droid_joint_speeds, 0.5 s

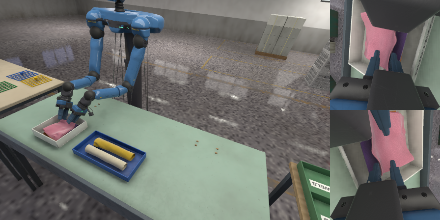R joints -14 20 86 1 -68 -79, 670 -63 66, 59 16 -79, 80 0 60, 24. L joints -16 18 85 9 -60 -82, 666 20 66, 62 -32 -72, -76 -1 -65, 25. Torso joints 660. Base. Camera 1182 923 824, -75 -31 -58, -43 90 8

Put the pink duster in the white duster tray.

[-0.02, -0.06, 0.23, -0.01, -0.18, 0.02, 0.74, -0.02, -0.08, 0.24, -0.03, -0.16, 0.05, 0.73, 0.000, 0.000, 0.000, 0.000]
